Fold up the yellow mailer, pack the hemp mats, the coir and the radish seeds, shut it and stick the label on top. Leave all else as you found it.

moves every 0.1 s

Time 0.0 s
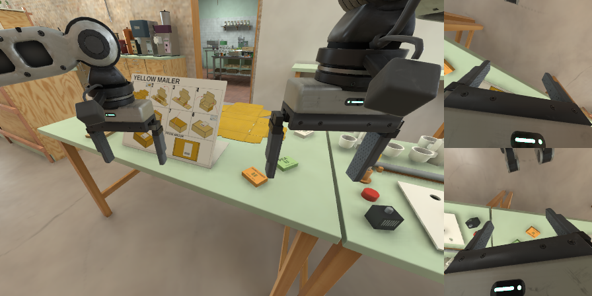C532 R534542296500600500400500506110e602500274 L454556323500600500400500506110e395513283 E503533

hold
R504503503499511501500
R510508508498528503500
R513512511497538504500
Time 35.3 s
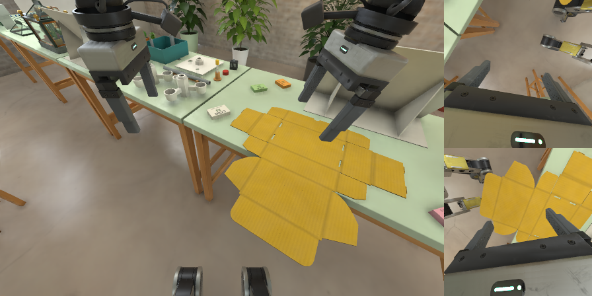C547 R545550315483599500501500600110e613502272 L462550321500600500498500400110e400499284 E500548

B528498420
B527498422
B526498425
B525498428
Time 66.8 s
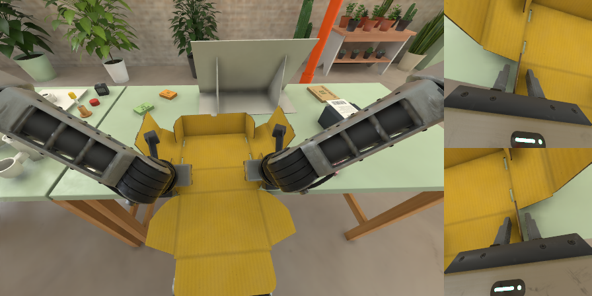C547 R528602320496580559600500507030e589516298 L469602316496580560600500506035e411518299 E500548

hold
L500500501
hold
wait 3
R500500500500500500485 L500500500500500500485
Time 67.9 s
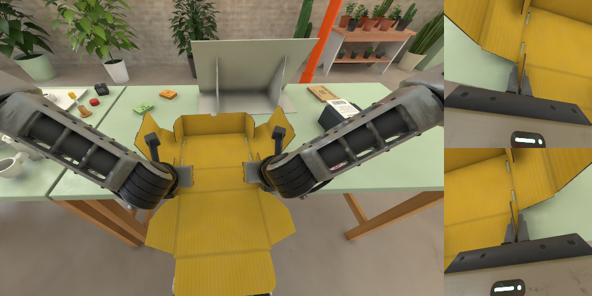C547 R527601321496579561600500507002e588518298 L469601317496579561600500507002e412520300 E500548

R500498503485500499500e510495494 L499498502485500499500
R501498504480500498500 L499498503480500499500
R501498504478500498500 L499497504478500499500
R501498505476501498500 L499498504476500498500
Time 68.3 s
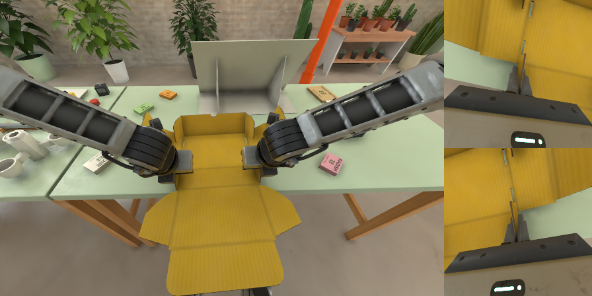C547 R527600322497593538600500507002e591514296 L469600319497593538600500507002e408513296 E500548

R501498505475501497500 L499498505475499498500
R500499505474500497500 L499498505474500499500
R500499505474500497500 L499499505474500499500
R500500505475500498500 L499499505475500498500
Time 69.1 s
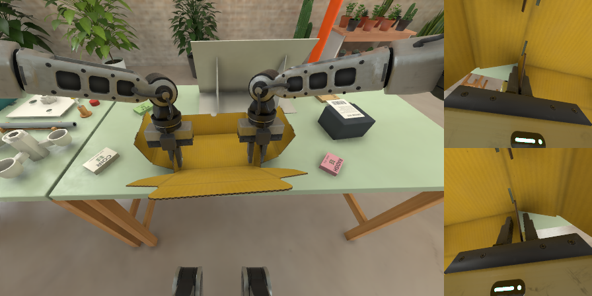C547 R526599326501598479600501507022e582519301 L469599322502598480600500507002e411518298 E500548

R500500501503500499500
R500501505513500500500
R500501509523500502500
R500501510528500502500
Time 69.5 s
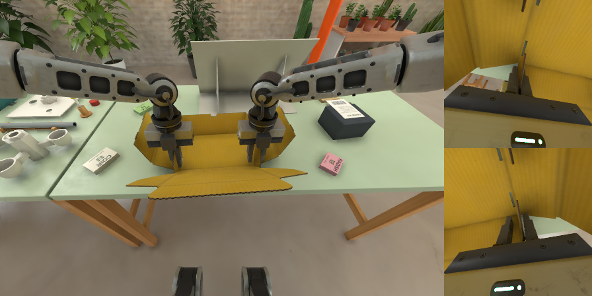C547 R527599328501600497600500507022e585516299 L469599322501598480600500507002e411518299 E500548

R499500510529500502500
R499499510529500503500
R499498509527500503478
R499498505517500502500
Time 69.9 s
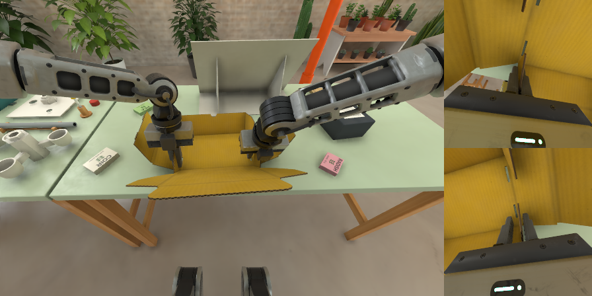C547 R526599332497592539600500507008e588512297 L469599322501598480600500507002e411518299 E500548

R499499502
hold
L500500499497500500526
hold
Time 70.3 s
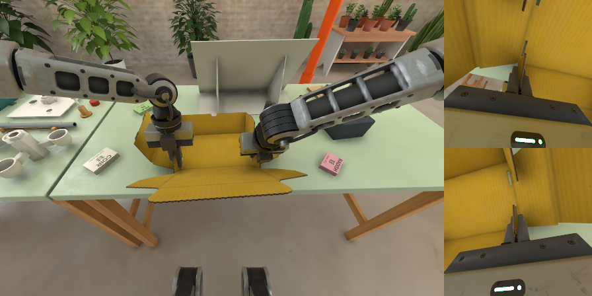C547 R526599332497590542600500507002e588512297 L469599322501598481600500507011e411517298 E500548

hold
hold
R500501500498500500500 L500497501499500500504
R501503501491500499500 L500480504
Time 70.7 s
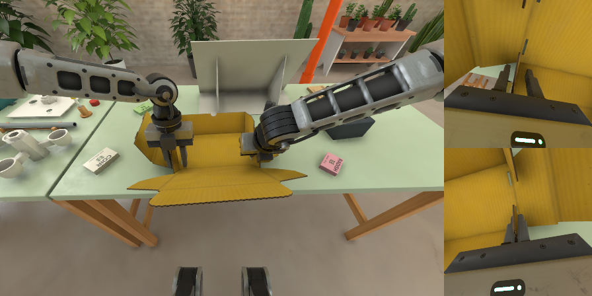C547 R526599333497590544600500507002e588512297 L469598322501598479600500507032e411518299 E500548

R500505503484500498500 L499462510501502500512
R500505504481500498500 L497461518503511499500
R500506504479501498500 L495469526506523498515
R500507503479501498500 L493477533509534497500e505491500
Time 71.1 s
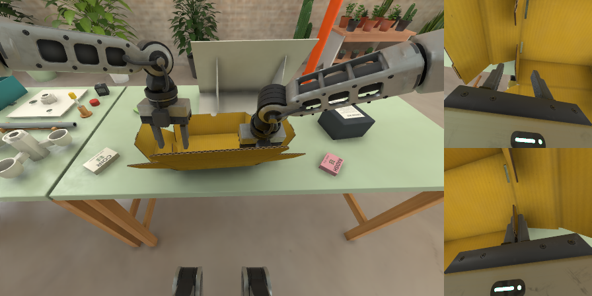C547 R526600334499598519600500507002e586513299 L468583330500599484599498489059e411512297 E500548

R500507503479500498500 L493483536510541497514
R499507502481500498500 L494487533510543497500
R499506502484500498500 L495490527509544498510
R499504500490500499500 L497496515507545499500
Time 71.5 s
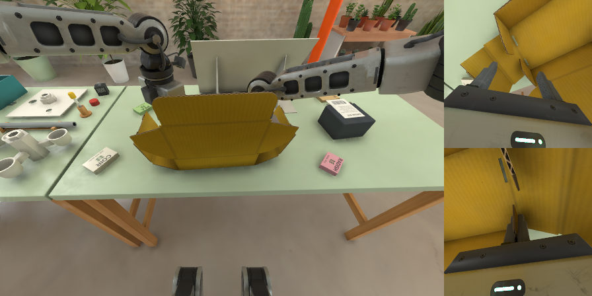C547 R526602335501600490600500507002e579520302 L465576344499600499573500432083e412511297 E500548

L501502503505545501511
L502504498504545502500e496501498
L502504498504542502500
L501502499503526501500
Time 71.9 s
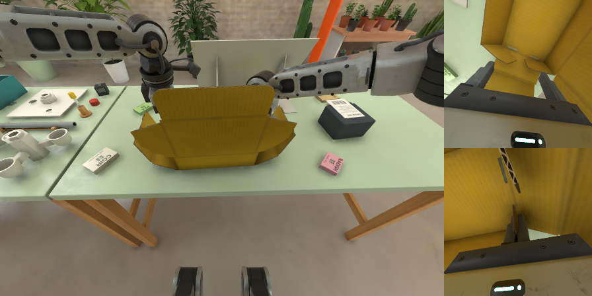C547 R526603335501599487600500507002e579520302 L466577344499600507515507401094e410512297 E500548

hold
L500500500500501500500
hold
hold
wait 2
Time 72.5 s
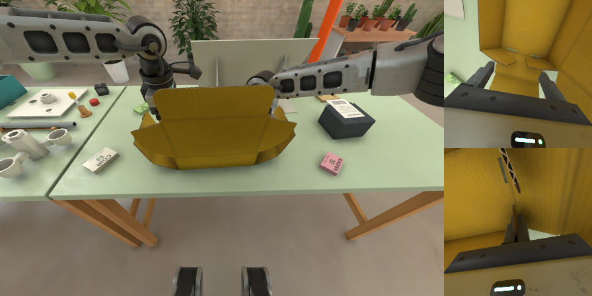C547 R526603335501599487600500507002e579520302 L466578344499600508507508401094e409512296 E500548

L500512502500501500500
L500522503
L500521502
L500514501500500500493
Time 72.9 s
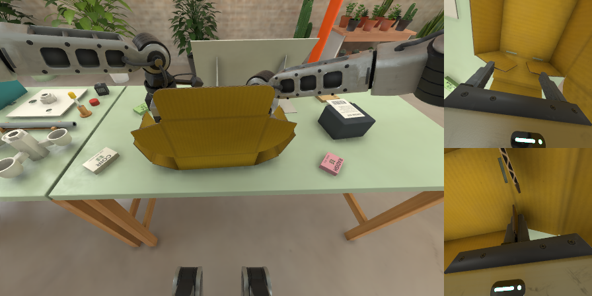C547 R526603335501599487600500507002e579520302 L466585345500600508506508400094e410515297 E500548

L500511499499500500500
L500514497497500500500
R500501501 L500514497
hold
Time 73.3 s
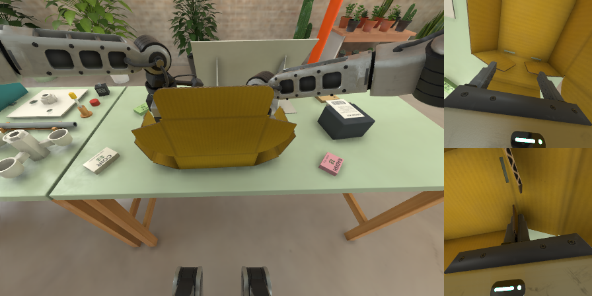C547 R526603335501599487600500507002e578521303 L466585345500600506506506400086e410516298 E500548

hold
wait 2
R500502501500500500522
hold
R500501501
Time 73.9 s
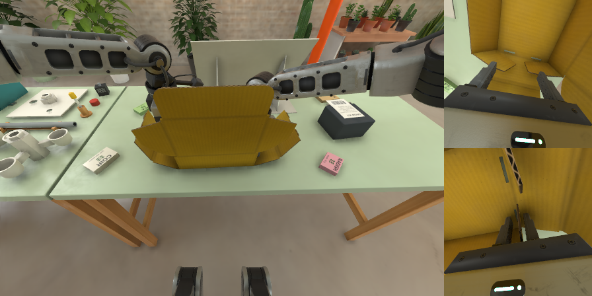C547 R526603335501599487600500507024e578521303 L466585345500600506506506400086e410516298 E500548

hold
R501489503499500500500
R502469506496501500500
R503456509495501500495e498479497
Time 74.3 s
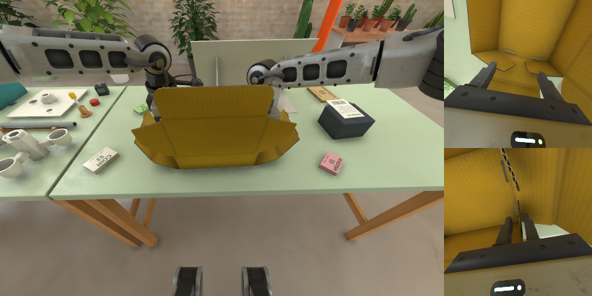C547 R526594337501599484600500506024e579518302 L466585345500600506506506400086e410516298 E500548

R505453510495501500500
R513458510496501501494
R526467513497501503500
R536473515499501504496
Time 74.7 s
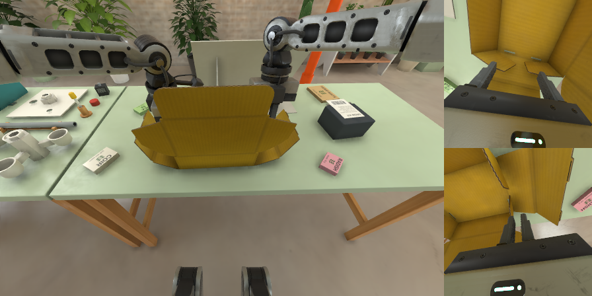C547 R535577341497598479600504504009e581511300 L466585345500600506506506400086e410516298 E500548

R538476514499501504500
R540482512499501504500
R544492508500501505500
R543505504500502507492
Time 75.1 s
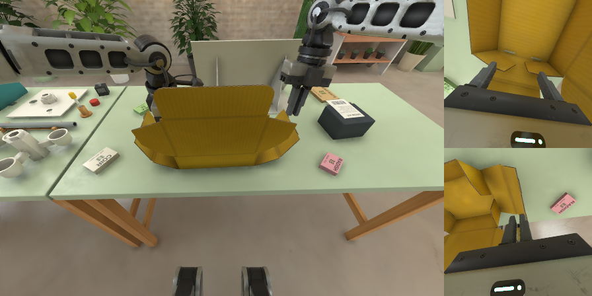C547 R553570345489597479599511503000e592511295 L466585345500600506506506400086e410516298 E500548

R535516503499502508500
R521528503499502511500
R506539501499503516500
R494545500498504519500
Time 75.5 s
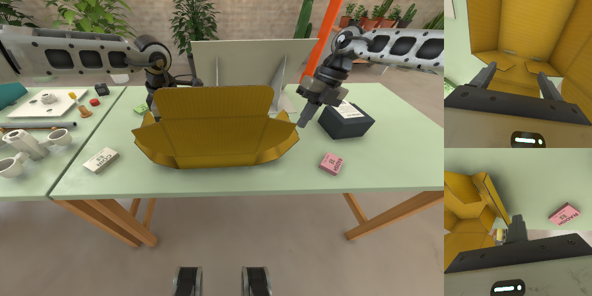C547 R560584345469593479595531498000e601520291 L466585345500600506506506400087e410516298 E500548

R484545500498505521500
R476534500499505520500e503526499
R472517499500504516500
R471498499500503513514
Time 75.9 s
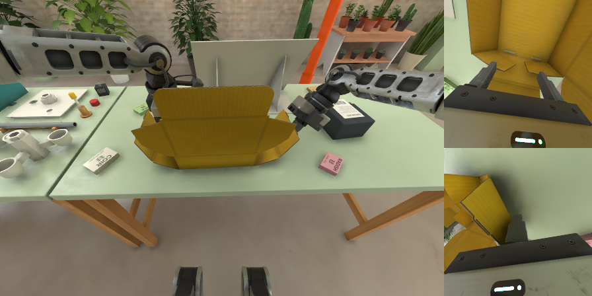C547 R550595345444580480583556492000e603531290 L466585345500600506506506400086e410516298 E500548

R475484498499502511500
R476480498499502509518
R474484498499502509500
R471491498499502509514
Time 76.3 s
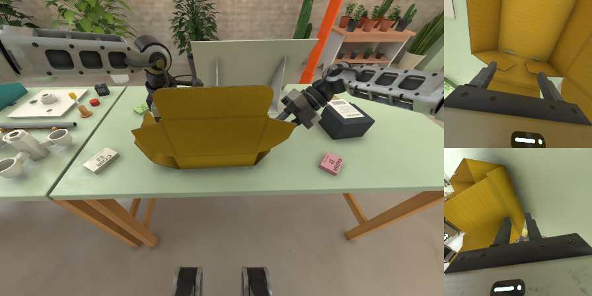C547 R539588344432571482573567489043e604532289 L466585345500600506506506400086e410516298 E500548

R470499497499502509500
R473499498500501508504 L500514498499500500495
R480496498499501506500 L502515498498501500500
R485492500499501504500 L503516497497501500492
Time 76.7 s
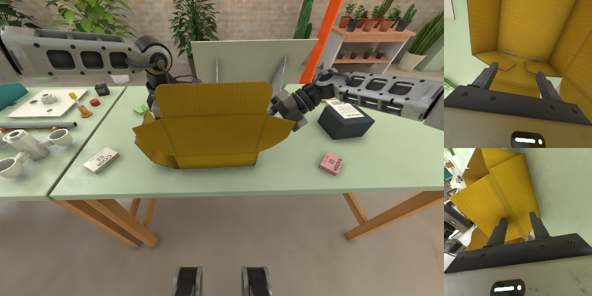C547 R528586343425564483566574487048e603535290 L466586345500600506505506400074e411517299 E500548

R487492500 L503516496495501500500
R488496502500499497509 L502516496495500500494
R488501505499498492500 L502517496495500499500
R489507505499496485500 L501517496495501499500
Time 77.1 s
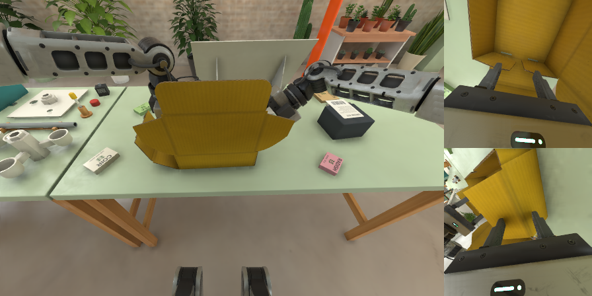C547 R523585343430569481571569488057e599533293 L467586344500600502506502400066e412517299 E500548

R491512503499495477500
R495511502499496479500
R498506502499498489500
hold
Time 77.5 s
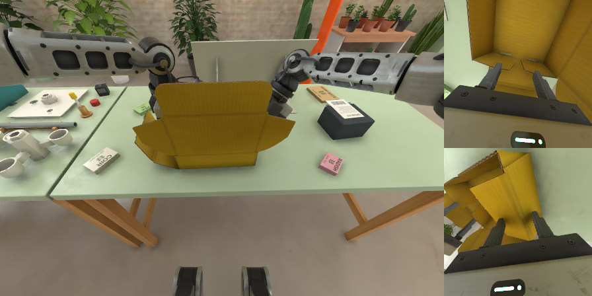C547 R521587344448582477586551491057e590527299 L467586344500600502505502400066e412517300 E500548

hold
hold
R497512501499496489503 L499518497494500500491
R495521500498493478500 L499519496492500500481
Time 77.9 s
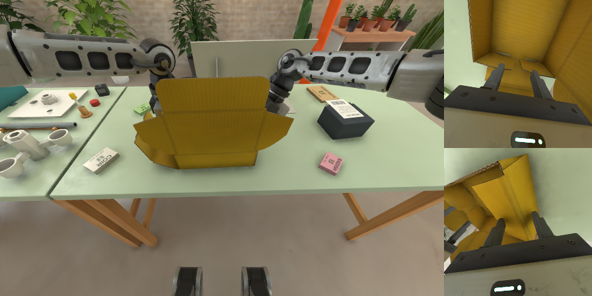C547 R521590344458587475591542494060e587526300 L467587343500600498505497400046e412518300 E500548

R496522499498493476500e459490514 L499517498492500500500
R500517498500494480500 L499515498492500500500
R501511500501497488500 L498515499
R500505501 L498515500
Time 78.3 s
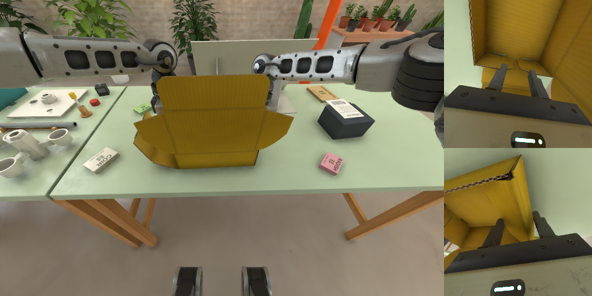C547 R520595343482594472598519500060e574523305 L468588342501600491505491401045e414519301 E500548

L498515500
hold
R500503501499499499496
R501509500500498493500
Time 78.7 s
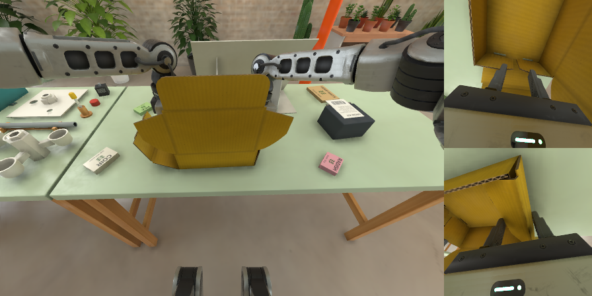C547 R521596343484595472599517501056e573523305 L468588342501600491505491401045e414519301 E500548

R501516500501496486495
R502519500501496487500
R504519499500497491495
R507513499498499495500
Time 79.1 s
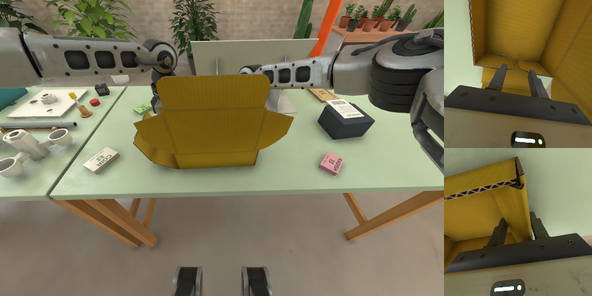C547 R522603342501596472600501506047e566524306 L468588342501600491505491401045e414519301 E500548

R509506499496500498483
R509502499495500499500
R510501497494499500490
R510501497494499500490
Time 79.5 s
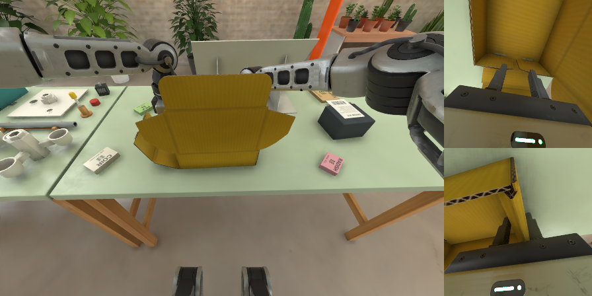C547 R524603342502596471600500505032e565525306 L469587342502600491505491401045e414519301 E500548

R508502497494499500490
R507504497494499500490
R506508497494499501490
R506513497
